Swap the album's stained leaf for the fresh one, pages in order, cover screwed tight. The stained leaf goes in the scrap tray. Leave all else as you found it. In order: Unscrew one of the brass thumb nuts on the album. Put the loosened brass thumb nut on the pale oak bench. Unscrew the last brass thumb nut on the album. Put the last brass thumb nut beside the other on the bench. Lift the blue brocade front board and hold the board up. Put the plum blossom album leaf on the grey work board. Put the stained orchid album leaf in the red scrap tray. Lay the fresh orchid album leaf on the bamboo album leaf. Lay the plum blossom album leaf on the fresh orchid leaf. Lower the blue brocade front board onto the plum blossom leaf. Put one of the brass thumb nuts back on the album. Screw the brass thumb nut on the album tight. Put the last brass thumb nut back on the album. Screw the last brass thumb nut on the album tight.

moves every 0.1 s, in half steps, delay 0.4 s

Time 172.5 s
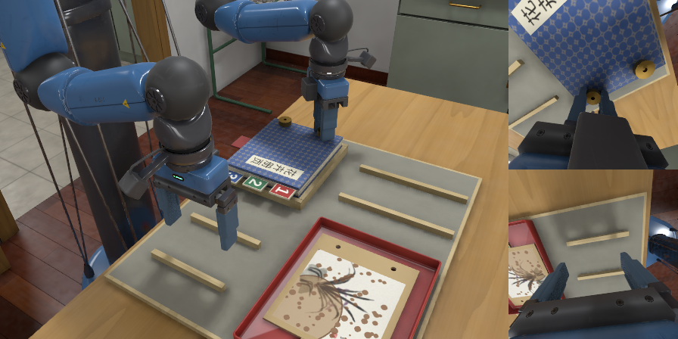C537 R477621371501600500415501553094e414580418 L531627446500600500496500600025e477580504

L500498500500504500500
hold
hold
hold
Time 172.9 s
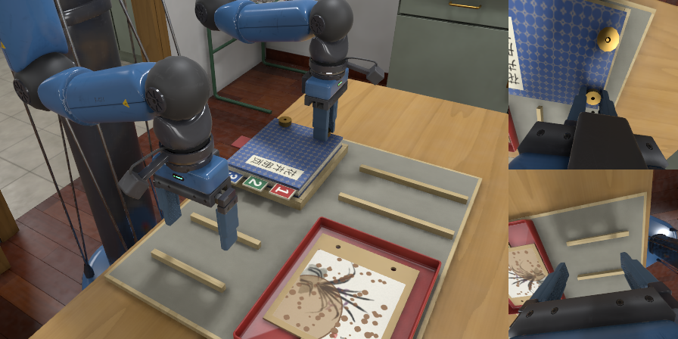C537 R477621371501600500415501553094e414580418 L531627446500600500554500584025e477580504

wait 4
L498496499500500500512
hold
hold
L499498502
L499500502
hold
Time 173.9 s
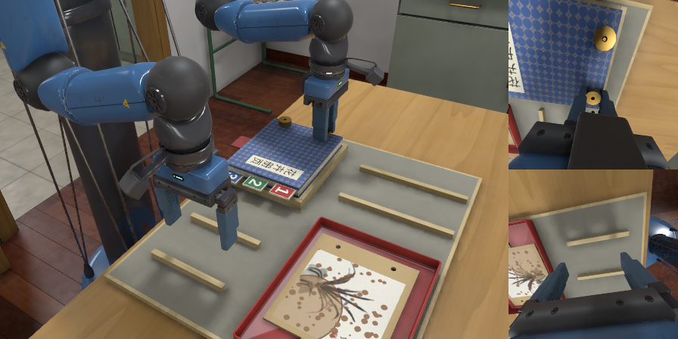C537 R477621371501600500415501553094e414580418 L531627446500600500555500584027e477580504

L500500500500474500500
L500500500500430500500
L500500500500400500500
L500500500500390500500
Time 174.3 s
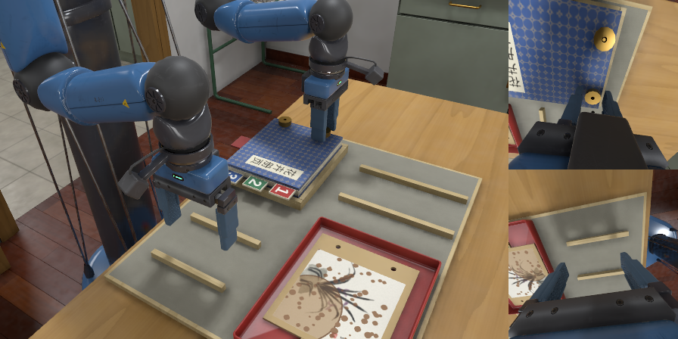C537 R477621371501600500415501553094e414580418 L531627446500600500555500584037e477580504

L500500500500388500500
L500498500500388500500
L500498500500388500500
L500500500500388500500
